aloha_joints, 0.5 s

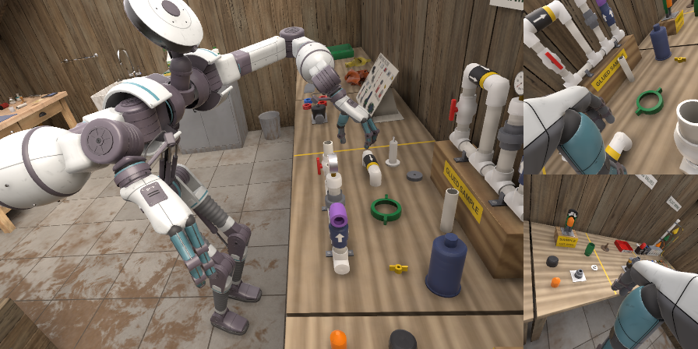R joints 109 113 -71 135 -109 76 -124, 439 -568 337, 1 1 -100, 85 -52 1, 119, tips 21 -14 152, 30 130 154, 6 130 155. L joints 123 61 -106 125 56 -58 60, 660 188 190, -1 -1 -100, -97 26 0, 75, tips 21 -10 153, 34 -106 154, 9 -105 154. Torso joints 459. Base. Camera 802 -898 757, -39 76 -52, 92 35 -18
[2.153, 1.062, -1.857, 2.175, 0.985, -1.005, 1.055, 0.63, 0.021, -0.010, 0.153, 0.034, -0.106, 0.154, 0.009, -0.105, 0.154, 1.907, 1.975, -1.238, 2.355, -1.900, 1.322, -2.159, 1.00, 0.021, -0.014, 0.152, 0.030, 0.130, 0.154, 0.006, 0.130, 0.155, 0.459, 0.000, 0.000, 0.000]

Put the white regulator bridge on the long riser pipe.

[2.070, 1.034, -1.860, 2.088, 0.827, -1.155, 1.385, 0.63, 0.021, -0.010, 0.153, 0.034, -0.106, 0.154, 0.009, -0.105, 0.154, 1.909, 1.976, -1.235, 2.354, -1.898, 1.323, -2.160, 1.00, 0.021, -0.014, 0.152, 0.030, 0.130, 0.154, 0.006, 0.130, 0.155, 0.459, 0.000, 0.000, 0.001]
